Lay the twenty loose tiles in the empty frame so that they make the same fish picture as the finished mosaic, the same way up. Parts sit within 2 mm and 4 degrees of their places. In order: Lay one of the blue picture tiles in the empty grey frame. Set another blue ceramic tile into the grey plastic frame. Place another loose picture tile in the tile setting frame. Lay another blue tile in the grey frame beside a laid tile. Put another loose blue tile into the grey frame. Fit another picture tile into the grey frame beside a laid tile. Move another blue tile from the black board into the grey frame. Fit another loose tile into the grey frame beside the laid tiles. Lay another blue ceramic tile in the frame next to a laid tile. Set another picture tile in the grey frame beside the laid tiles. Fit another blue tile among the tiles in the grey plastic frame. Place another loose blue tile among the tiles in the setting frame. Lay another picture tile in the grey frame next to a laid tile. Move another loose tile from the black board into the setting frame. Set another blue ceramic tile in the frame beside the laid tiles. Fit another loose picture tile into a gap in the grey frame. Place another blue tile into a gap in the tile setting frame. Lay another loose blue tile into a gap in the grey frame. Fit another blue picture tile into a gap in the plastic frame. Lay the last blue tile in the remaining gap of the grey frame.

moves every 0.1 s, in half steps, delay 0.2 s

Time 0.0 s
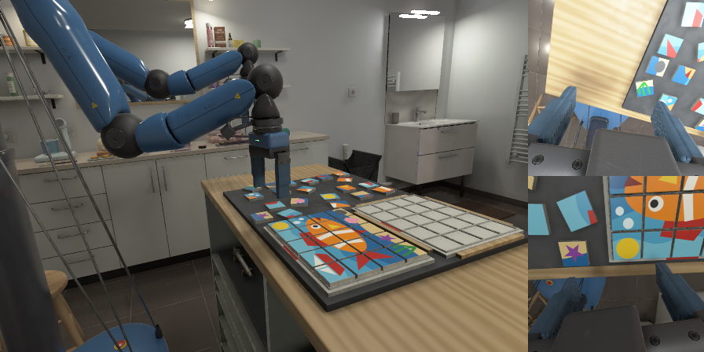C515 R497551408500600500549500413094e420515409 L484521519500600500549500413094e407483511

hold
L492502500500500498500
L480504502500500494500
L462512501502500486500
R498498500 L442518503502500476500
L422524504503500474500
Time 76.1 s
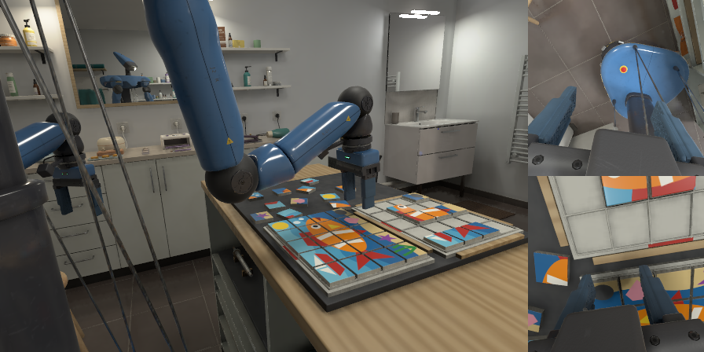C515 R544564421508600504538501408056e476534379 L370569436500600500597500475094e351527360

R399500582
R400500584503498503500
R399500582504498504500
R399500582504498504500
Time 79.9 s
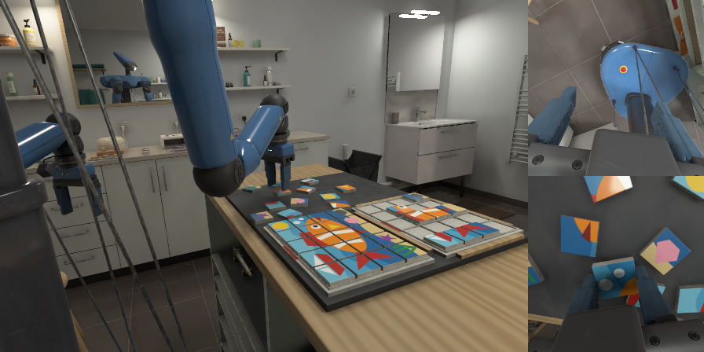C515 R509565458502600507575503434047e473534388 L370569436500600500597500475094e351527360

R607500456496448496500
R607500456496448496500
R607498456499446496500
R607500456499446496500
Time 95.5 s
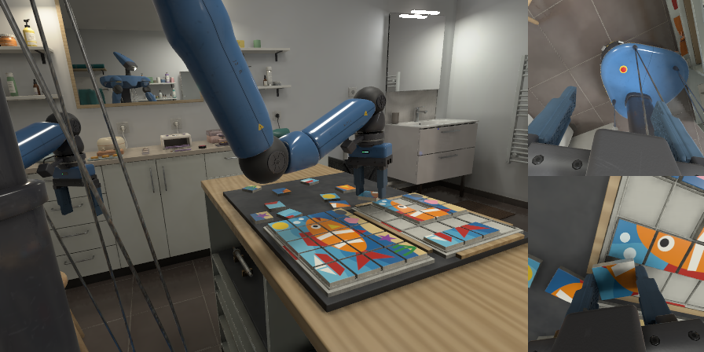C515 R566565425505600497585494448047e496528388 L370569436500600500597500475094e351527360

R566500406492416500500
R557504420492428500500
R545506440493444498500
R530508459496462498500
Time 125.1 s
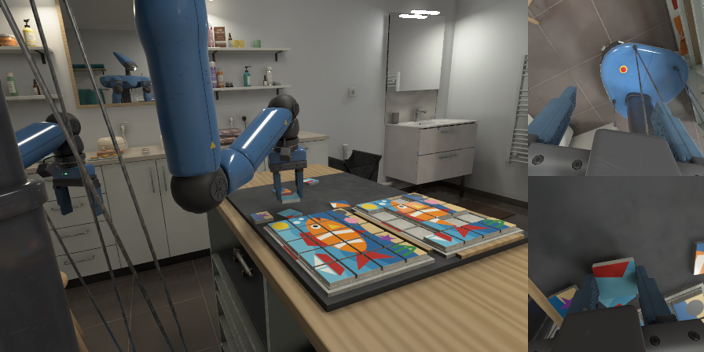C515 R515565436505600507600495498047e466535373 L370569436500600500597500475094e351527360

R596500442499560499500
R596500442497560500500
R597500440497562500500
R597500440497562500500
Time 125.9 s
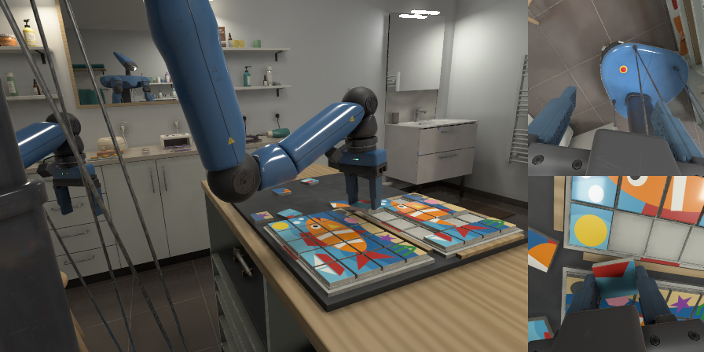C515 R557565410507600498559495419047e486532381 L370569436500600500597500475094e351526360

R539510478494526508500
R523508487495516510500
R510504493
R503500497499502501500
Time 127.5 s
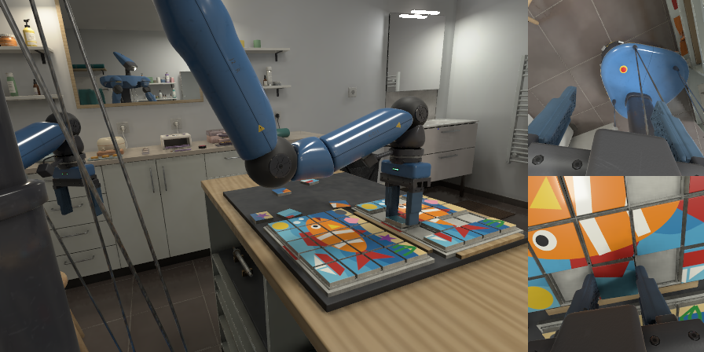C515 R570571404498600496536497407047e496529381 L370569436500600500597500475094e351527360

hold
R500500500
R500492500
R499482499
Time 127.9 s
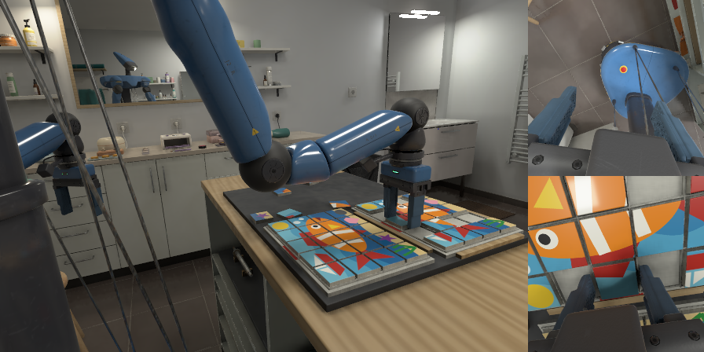C515 R570572404500600500536500407056e495530381 L370569436500600500597500475094e351527360

R490476504501498499500
R478474509502498496500
R460478515502496493500
R442484523502492493500
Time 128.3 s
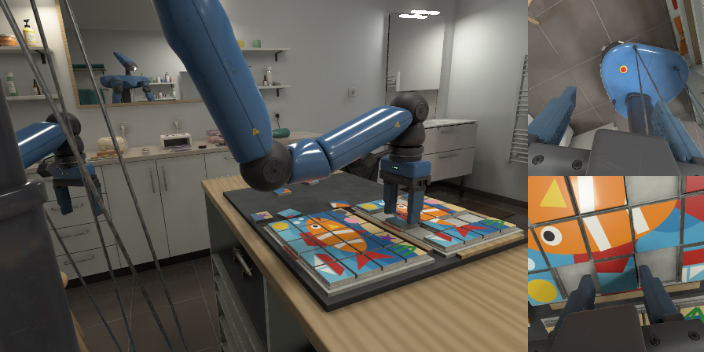C515 R568568404501600501537500407056e493530381 L370569436500600500597500475094e351527360

R424490532503488494500
R408494539505486493500
R401498540503486494500
R399500541503486497500
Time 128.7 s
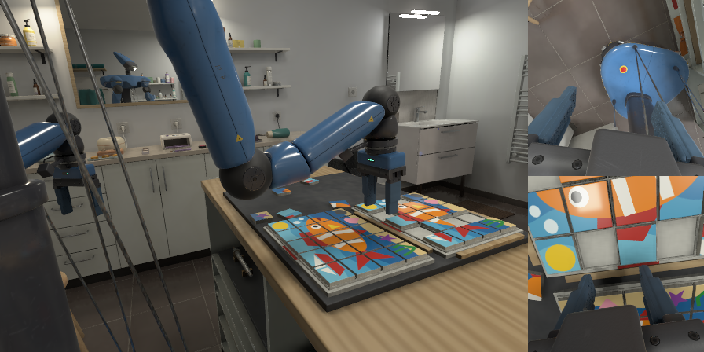C515 R554564410506600503543500410056e479534378 L370569436500600500597500475094e351527360

R399500541503486500500
R399502541503486503500
R402506541501486504500
R408510539500488506500
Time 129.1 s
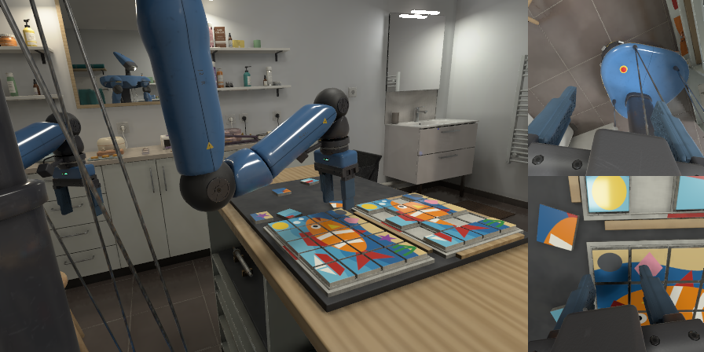C515 R532564419508599505553500415056e465535372 L370569436500600500597500475094e351527360

R422512534498490507500
R439512526497490506500
R458510517497494506500
R475508512497498506500
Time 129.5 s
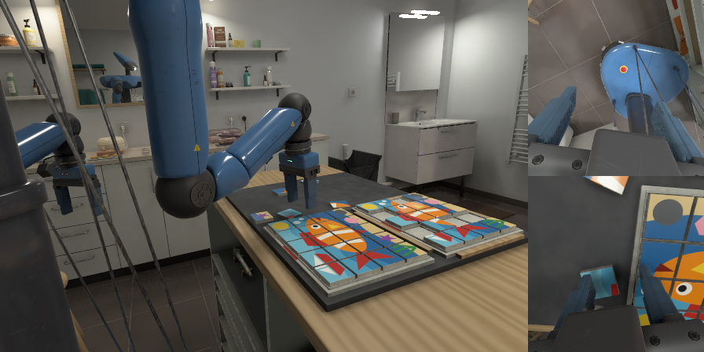C515 R513566426505600505560501420056e460535367 L370569436500600500597500475094e351527360

R490506507498498504500
hold
R500500500500500500500
hold
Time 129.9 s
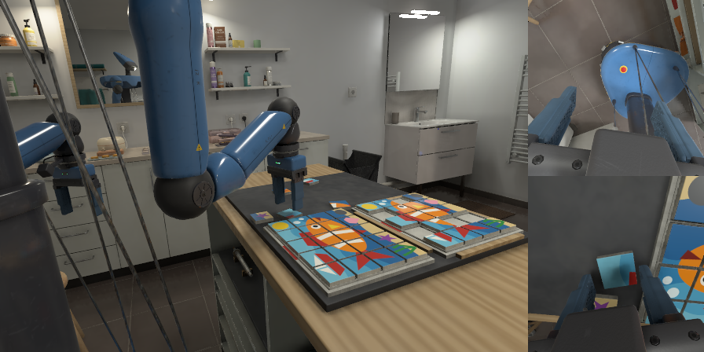C515 R508568428502600503562501422056e461535367 L370569436500600500597500475094e351527360

R500500500
R501510499497500503500
R501520499494500505500
R500522500
R500518500
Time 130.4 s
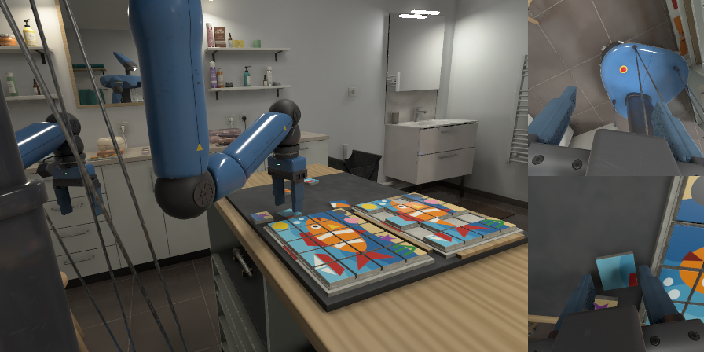C515 R508570428500600501562501422056e461535368 L370569436500600500597500475094e351527360

R500512500
R500508500500500500480
hold
hold
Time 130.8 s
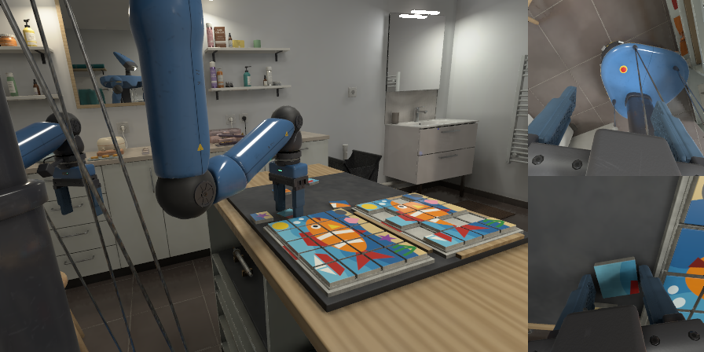C515 R508573428500600500562500422056e461535367 L370569436500600500597500475094e351526360

hold
hold
hold
R499498499
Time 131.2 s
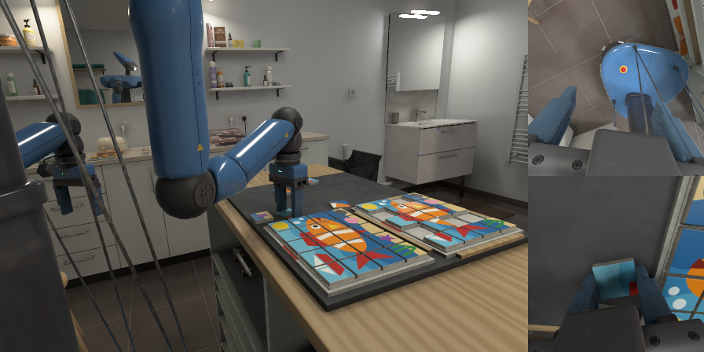C515 R508573428500600500562500422047e461535367 L370569436500600500597500475094e351527360

R499488499
R501478499503500497500
R511474498506494495500
R524474494506484495500
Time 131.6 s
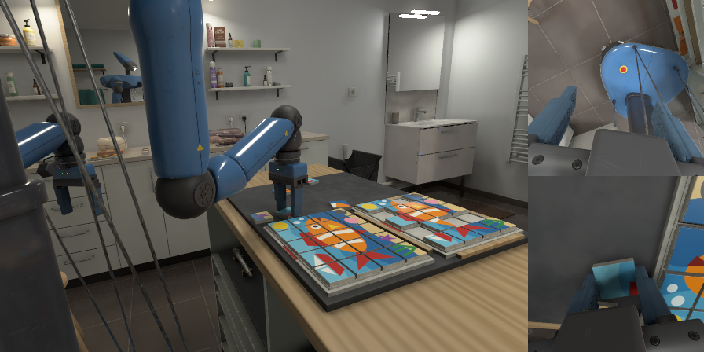C515 R508571428501600501562501422047e461535367 L370569436500600500597500475094e351527360

R543476490505472493500
R564480487503460492500
R587486480500446492500
R606490476498434491500
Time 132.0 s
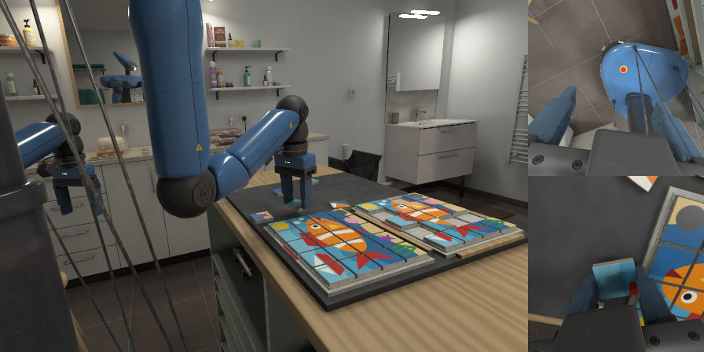C515 R518566426505600506577500436047e462535369 L370569436500600500597500475094e351527360

R613494475496428493500
R613496475496426496500
R611498473496428496500
R607500475499432493500
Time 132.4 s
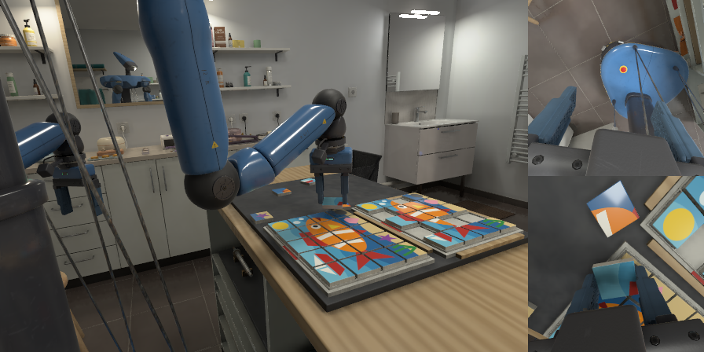C515 R541564421505600507599496484047e475535378 L370569436500600500597500475094e351526360

R589502478499442493500
R569504486499454493500
R546506491500468494500
R527506494502482496500
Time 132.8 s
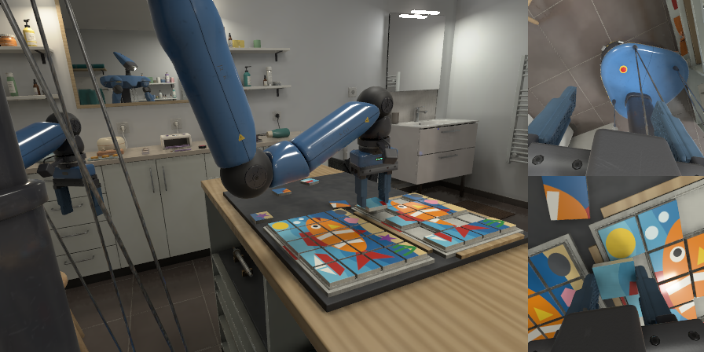C515 R561565416505599509596492528047e488532382 L370569436500600500597500475094e351526360

R511504498500492497500
hold
hold
hold
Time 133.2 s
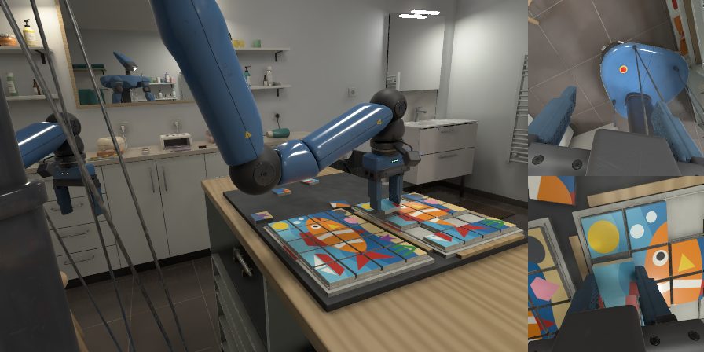C515 R565566416507599510593490536047e490531382 L370569436500600500597500475094e351526360

R500510500
R499518501
R499518501
R500512500501500501500
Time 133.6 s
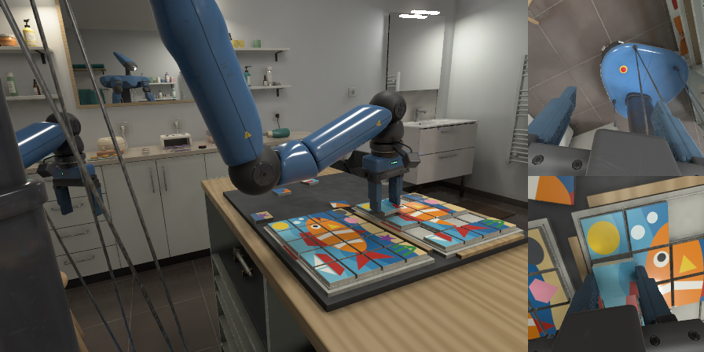C515 R565568416507599510593490536047e490531382 L370569436500600500597500475094e351527360

R499506496
R496502493497500500500
R496504496492500497500
R499506499487500495510
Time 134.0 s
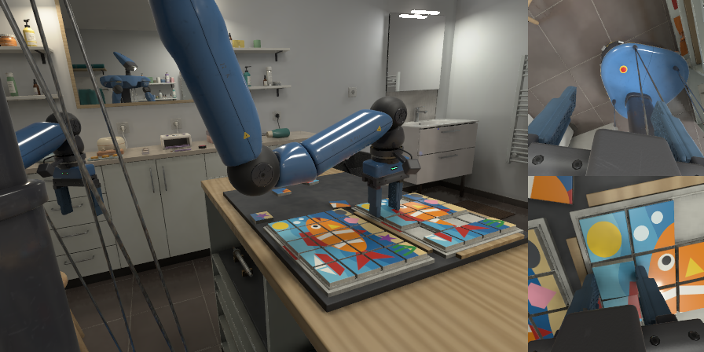C515 R565570415506599510593491536047e489532381 L370569436500600500597500475094e351527360

R500504500492500497509
hold
hold
hold
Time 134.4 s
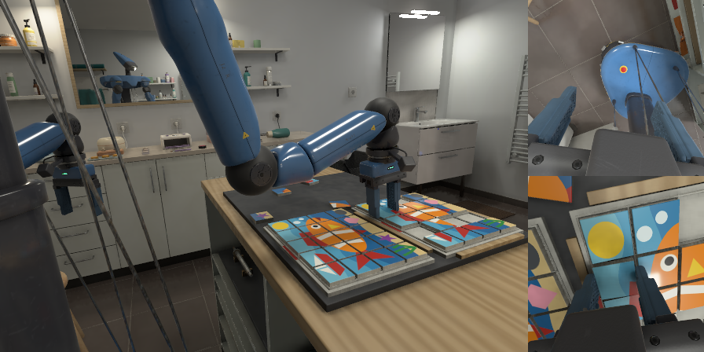C515 R565571415509600504593491536047e489532382 L370569436500600500597500475094e351526360

R500500500500500500500
R500496500
R500488500
R499480501
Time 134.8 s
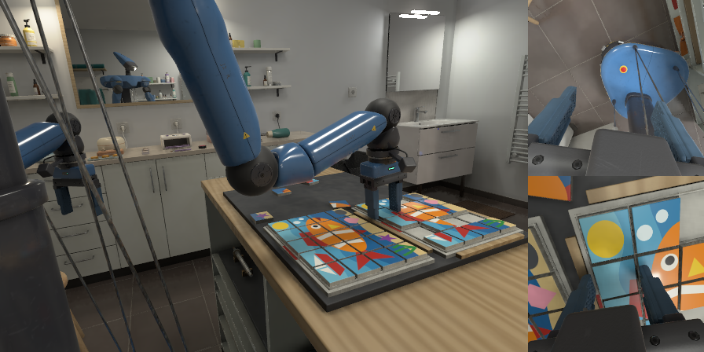C515 R565571415508600504593491536056e489532382 L370569436500600500597500475094e351527360

R491478508
R484476518
R469480534499500501500
R454486550
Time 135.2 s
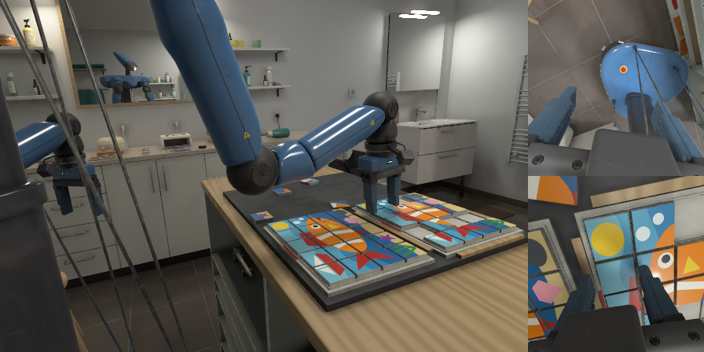C515 R563566417508600504593491536056e489532383 L370569436500600500597500475094e351527360

R439494567498500504500
R427498581
R421500586500498503500
R420500584500498503500
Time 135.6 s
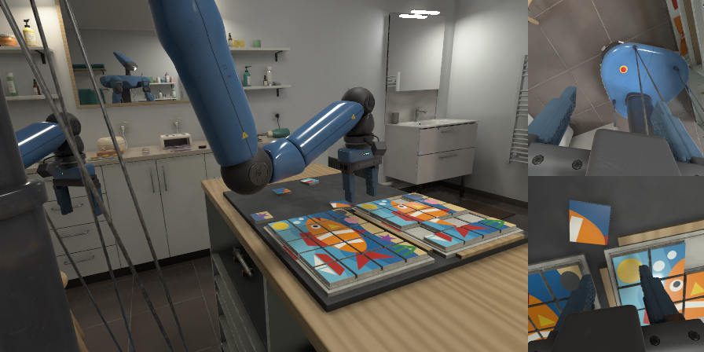C515 R550564431507600502593493536056e484532386 L370569436500600500597500475094e351527360

R420498587501498504500
R420498587
R420500587501498504500
R421500586
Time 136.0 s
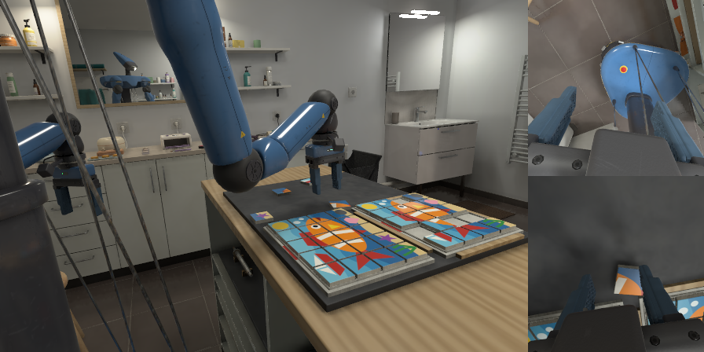C515 R532564450505600502593495538056e481532391 L370569436500600500597500475094e351527360

R423504585500498506500
R426508582497498506500
R438510568497500506500
R451510553498500504500
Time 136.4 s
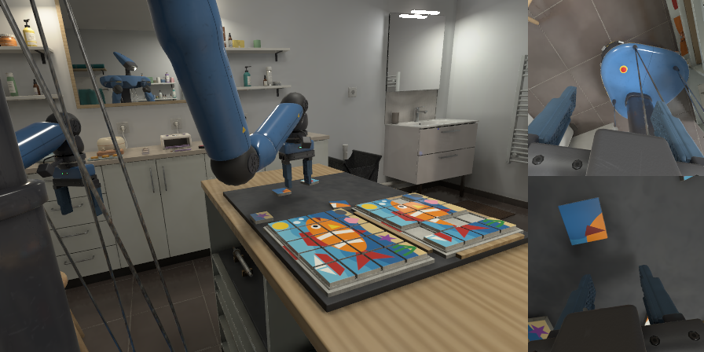C515 R514565468502600501592498539056e479530400 L370569436500600500597500475094e351527360

R467510535
R481508520
R493504510501500501500
hold
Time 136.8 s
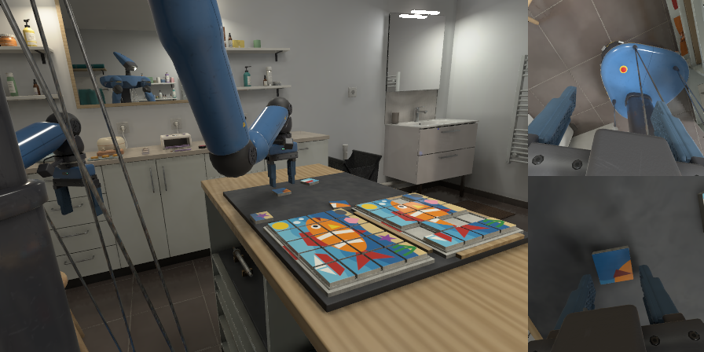C515 R506568477500600500592500539056e478528405 L370569436500600500597500475094e351527360

hold
hold
R500510500
R500520500
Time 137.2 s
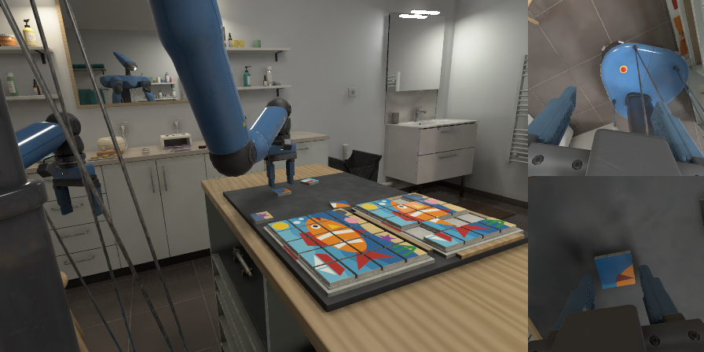C515 R506568477500600500592500539056e478528405 L370569436500600500597500475094e351526360

R500522497
R500518497
R500512500
R500506500500500500480
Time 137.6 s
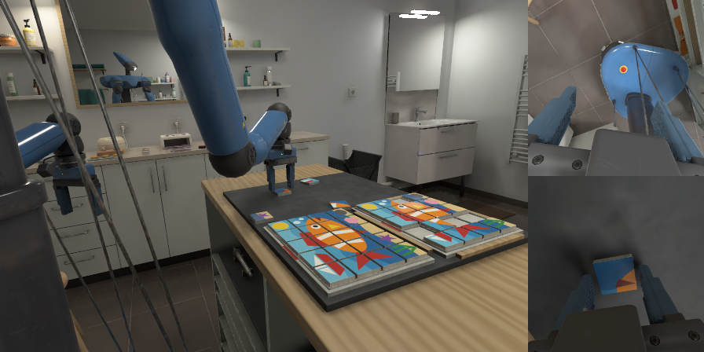C515 R506572477500600500592500539056e477528404 L370569436500600500597500475094e351527360

R500502500
hold
R500500500
hold
